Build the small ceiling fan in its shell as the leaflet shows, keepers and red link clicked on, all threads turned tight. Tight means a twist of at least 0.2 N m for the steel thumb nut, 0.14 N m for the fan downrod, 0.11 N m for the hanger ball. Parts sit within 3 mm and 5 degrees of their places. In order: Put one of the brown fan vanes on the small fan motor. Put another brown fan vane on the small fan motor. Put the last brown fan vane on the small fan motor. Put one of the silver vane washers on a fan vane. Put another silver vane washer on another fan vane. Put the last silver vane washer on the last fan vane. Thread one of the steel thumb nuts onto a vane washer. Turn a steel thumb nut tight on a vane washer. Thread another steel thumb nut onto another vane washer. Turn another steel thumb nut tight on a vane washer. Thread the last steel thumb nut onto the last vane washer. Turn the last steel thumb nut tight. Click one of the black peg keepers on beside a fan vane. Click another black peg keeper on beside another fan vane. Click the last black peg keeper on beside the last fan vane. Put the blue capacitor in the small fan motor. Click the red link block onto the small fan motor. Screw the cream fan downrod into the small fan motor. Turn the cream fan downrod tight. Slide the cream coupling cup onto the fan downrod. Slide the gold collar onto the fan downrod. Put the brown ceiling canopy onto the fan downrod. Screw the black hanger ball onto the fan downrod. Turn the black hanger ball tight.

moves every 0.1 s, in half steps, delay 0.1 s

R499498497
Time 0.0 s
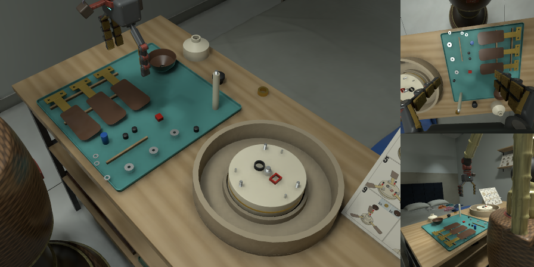C548 R454654447500600500440500580132e386517404

B500496500
B502486500
B503472500
B505459500
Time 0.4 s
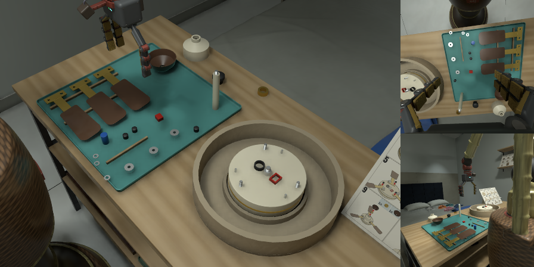C548 R455654445500600499440501580132e387517402

B505448499
B507441499
B507436500
B507435500
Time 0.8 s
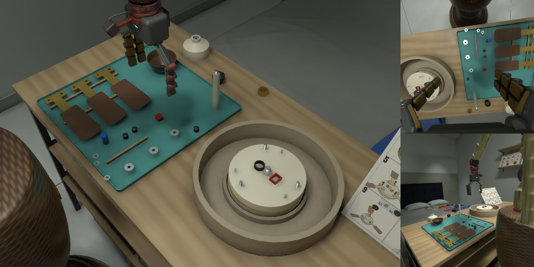C548 R472654428500600500440500580132e401517387

B506438499
B506445499
B505454500
B504465500
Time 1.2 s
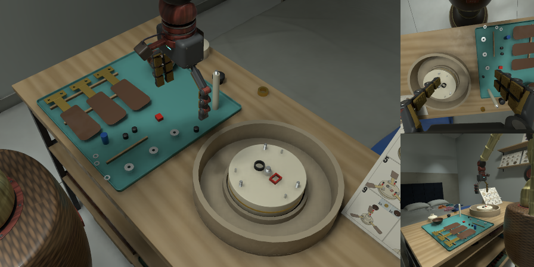C548 R489654410499600500440500580132e419517369

B502479500
hold
hold
hold
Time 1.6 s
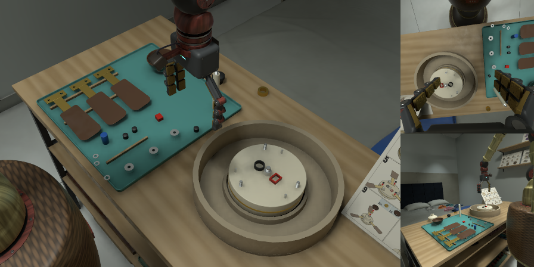C548 R494654405499600500440500580132e425517362

hold
hold
hold
hold
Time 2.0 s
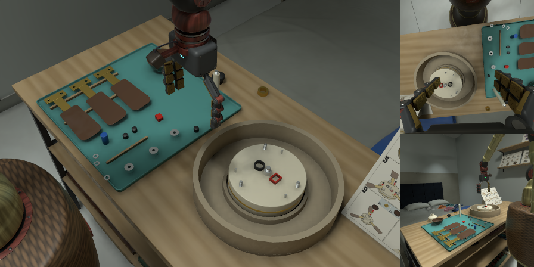C548 R493654405500600499440500580132e425517362

hold
R481504509500508500460
R462510522500516500460
R437520540500524500460
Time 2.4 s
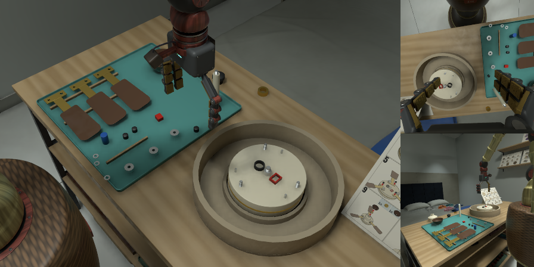C548 R491655406499600499443500582132e425517362

R420526552502532501500
R409532558502536501460
R408530560502538501460
R404530558502540501460
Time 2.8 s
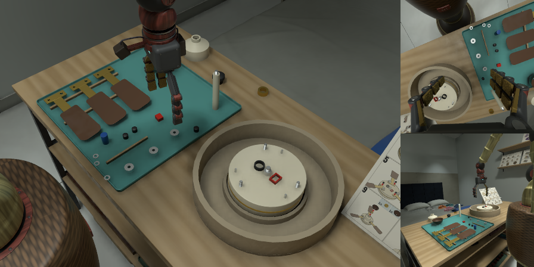C548 R475661418500600499463501593112e421518366

R406530559502540501460
R406530559504538502460
R406532559504538502460
R406532559502540501466
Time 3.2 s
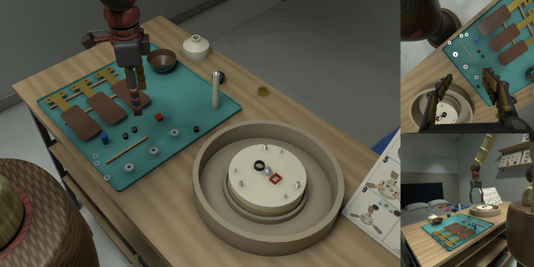C548 R456668430500600499491501600076e417519373

R405532561502540501500
R404532560503538503500
R404532560503538503500
R406530559504540502500
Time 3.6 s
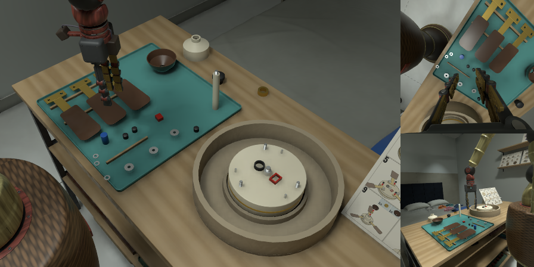C548 R436675443501600499519501598046e412523382

R406530559502540501500
R405530561503540503500
R405532561503540503500
R407532562502540501500
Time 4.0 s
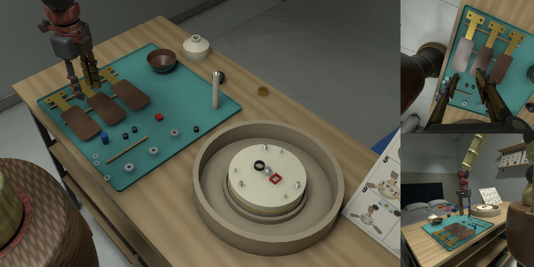C548 R417682456501600499546500589046e406527394

R406532559502538501500
R409538558501536503500
R418548553503534503500
R439564539504526502500
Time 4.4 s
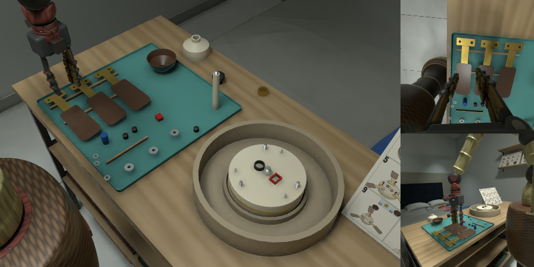C548 R398691469501600499568501574046e397535406

R464572521502516501500
R485562509
R497540503
R501518498504500502500
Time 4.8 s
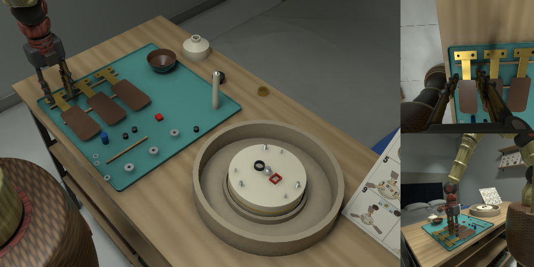C548 R392704473501600499575500566046e393545417

R500504496
hold
hold
hold
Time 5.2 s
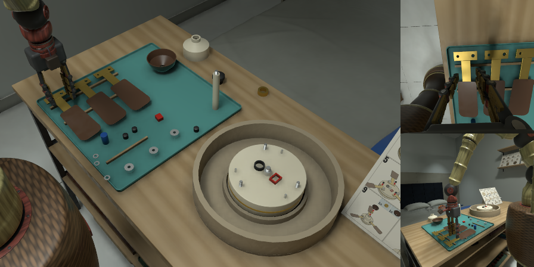C548 R392706473500600500575500566046e393547418

hold
R502494496
hold
R500494496
hold
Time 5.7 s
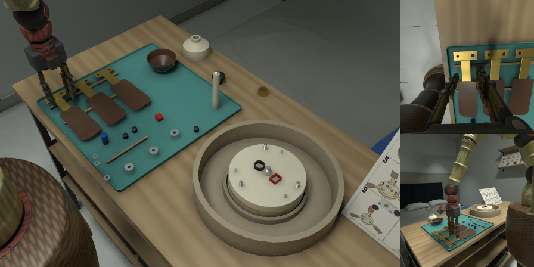C548 R392706473500600500575500566046e393546418

hold
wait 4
R498506495
R497516492
R498522490
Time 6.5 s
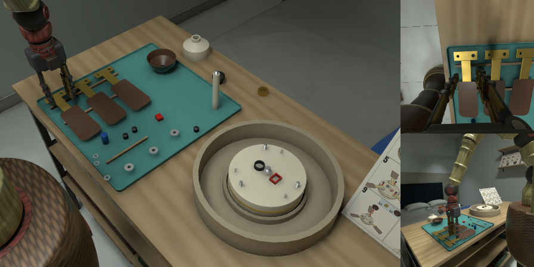C548 R392707473500600500575500566046e393547418

R500522496
R501520498
R501514498
R499506497
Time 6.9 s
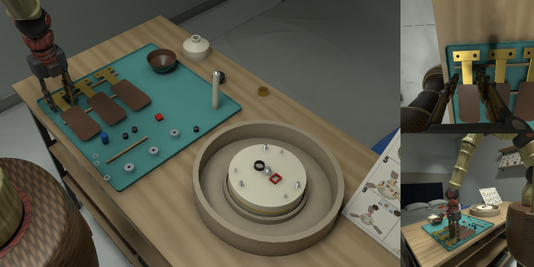C548 R391712472500600500575500566046e393550420

hold
hold
hold
R499498497
R499496497
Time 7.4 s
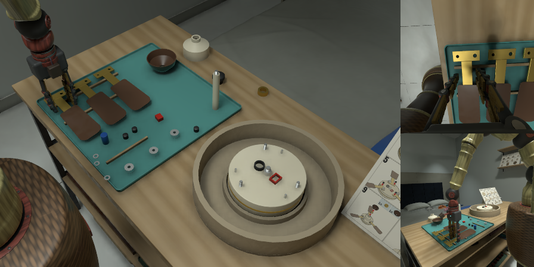C548 R391712472500600501575499566046e392550421

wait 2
R499496497500500500460
R499496497500500500460
R499496497500500500460
hold
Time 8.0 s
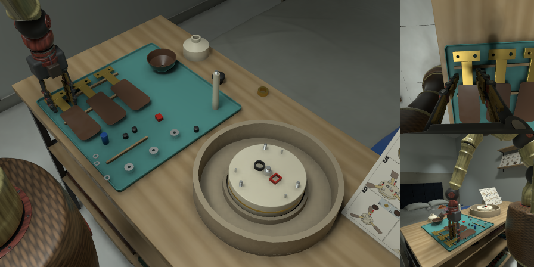C548 R391712472500600500575500566046e392550421

R501496498500500500460
R501498498500500500464
hold
hold
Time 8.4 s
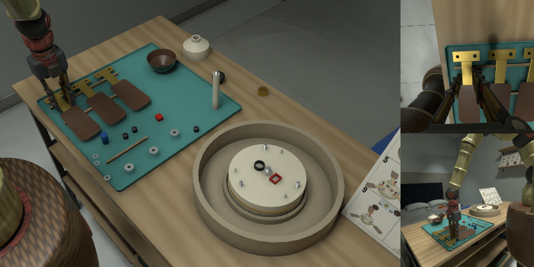C548 R391712472500600500575500566028e392550421

hold
hold
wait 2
R502474495500498500500
R507448490500492500500
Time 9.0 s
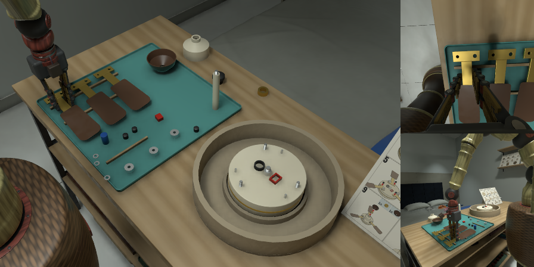C548 R391712472500600500575500566027e392550421

R530426476500468500500
R557424455500440500500
R581444440500418500500
R593472432498406499500
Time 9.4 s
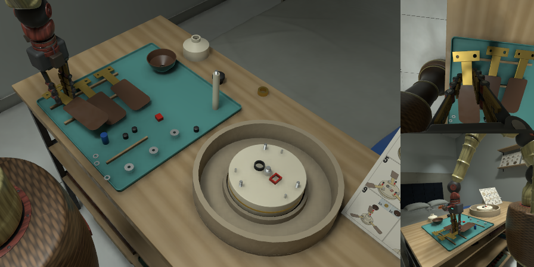C548 R397700468500600501558500581027e396541411

R597490429497400497500
R595490433499398497500
R594490430499398497500
R596490426499400497500
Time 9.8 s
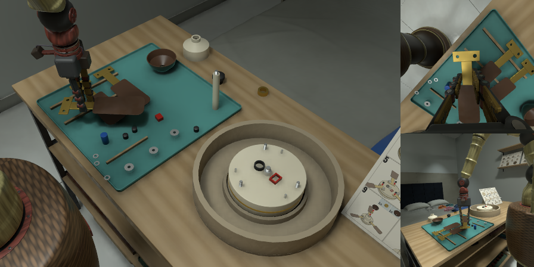C548 R417696454499600501493499600027e407535402

R595490428499402497500
R593488432499402497500
R591490433499402497500
R593490434500402496500
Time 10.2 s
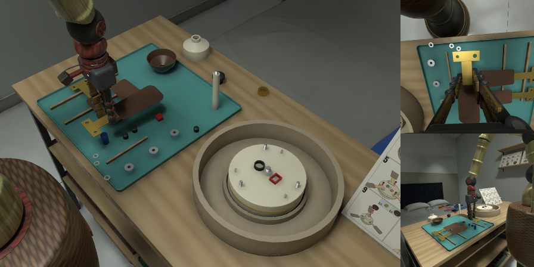C548 R436694440499600500430499571027e417532394

R593490432500404496500
R592490431499404497500
R592488431499404497500
R593490432499404497500
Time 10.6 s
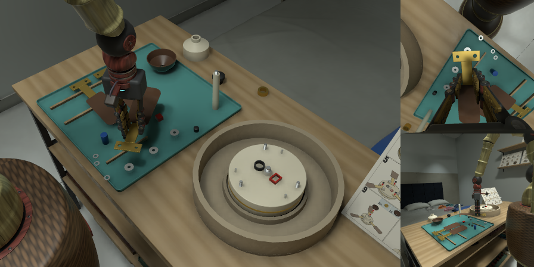C548 R455693426499600501401499510027e426530386

R595490433500404496500
R593490432500402496500
R593488434499402497500
R593488434497404497500
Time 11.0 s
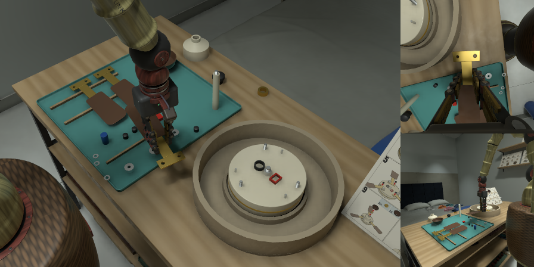C548 R474691413499600501417500444027e435530378

R595488433499404497500
R594490430499402497500
R591490433499406497500
R581492440499416497500
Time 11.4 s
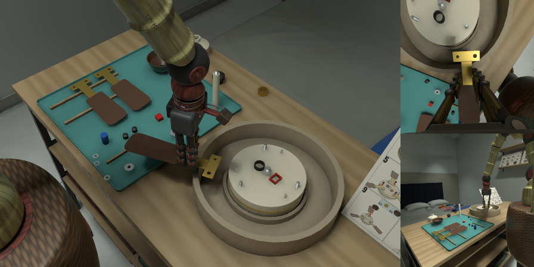C548 R493689399499600501472500404027e444531370

R561500455499436497500
R535512476499462497500
R511518490
R501512498498496499500
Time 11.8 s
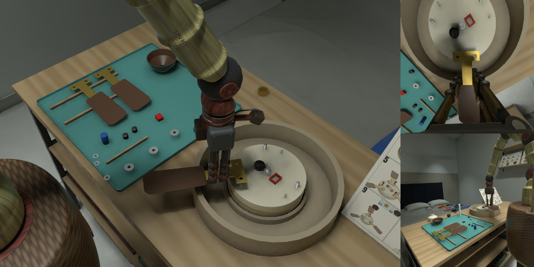C548 R505690389499600501518501402027e450534366

hold
hold
hold
hold
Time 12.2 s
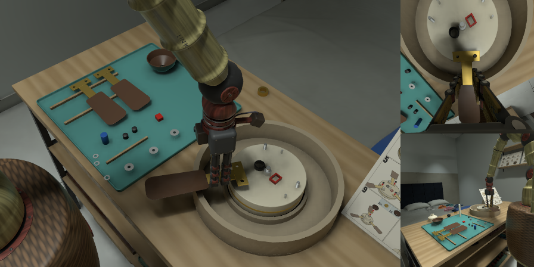C548 R506692389500600500520500402027e452535367

hold
hold
R497496501
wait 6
R498498504
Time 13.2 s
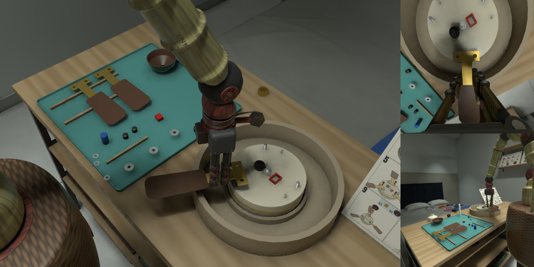C548 R506692389500600500520500402027e452535367

R497498507
hold
hold
hold
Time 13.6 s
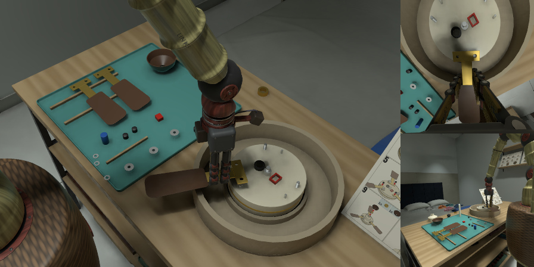C548 R505692391500600500520500402027e452535367

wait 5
R498500499
R498506499
R498508499
R498508499
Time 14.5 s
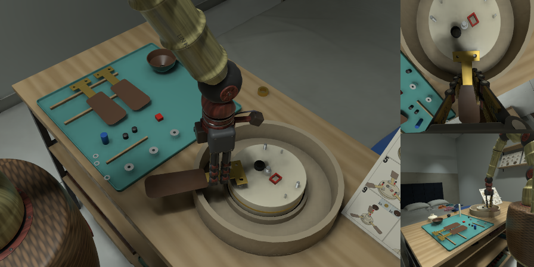C548 R505693391500600500520500402027e452535368

R500512500
R498518499
R498520499
R498516499
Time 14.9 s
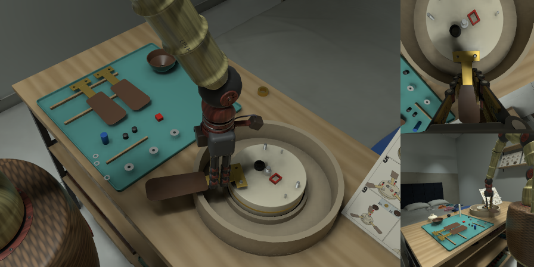C548 R505696391500600500520500402027e454538368

R498508499501498498500
hold
hold
R499498497
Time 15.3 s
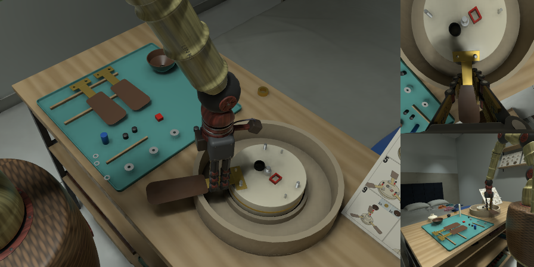C548 R505699391500600500520500402027e455539369

hold
hold
R498498499500500500517
hold
hold
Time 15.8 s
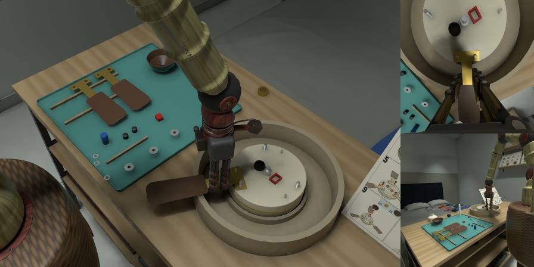C548 R505699391500600500520500402027e456539369

hold
hold
hold
hold
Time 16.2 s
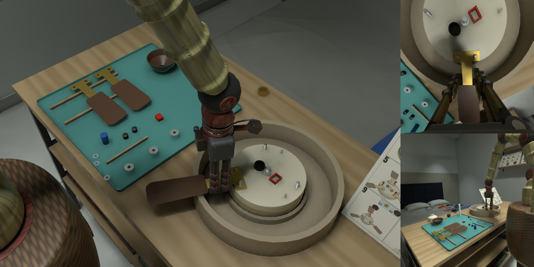C548 R505699391500600500520500402041e456539369

hold
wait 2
R498474499500502500500
R491454505500508500500
R469454530501538498500
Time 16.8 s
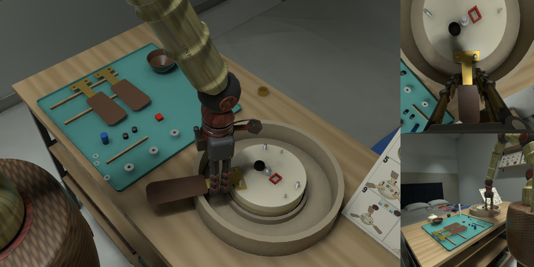C548 R505698391500600500520500402045e455538369

R438474556500572500500
R421492575500592500500
R419502580502598501500
R417510579502600501500
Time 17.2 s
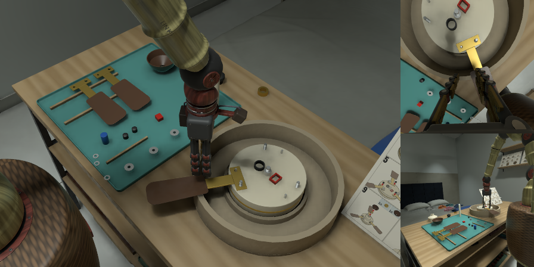C548 R495691401501600500477500403045e446533372

R420508578502600501500
R418508577502600501500
R417506579504600502500
R417508579504600502500
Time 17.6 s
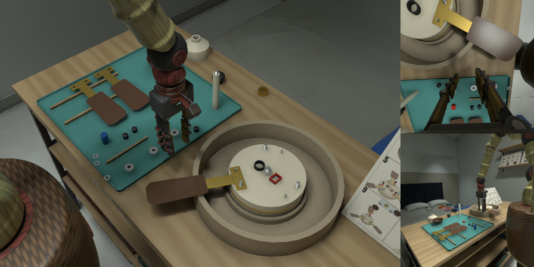C548 R479694417501600499419500441044e438534382

R418508577503600503500
R418508577503600503500
R418508577504600502500
R418508577502600501500
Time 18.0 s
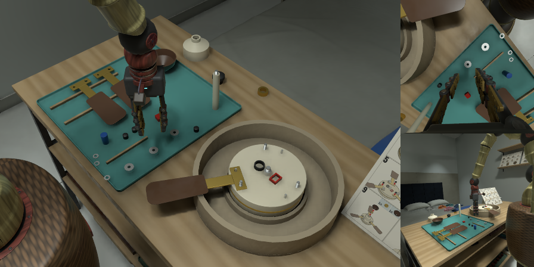C548 R462696434501600499400501509045e430535391

R418508577501600503500
R420508578503600503500
R420508578504600502500
R418506577504600502500
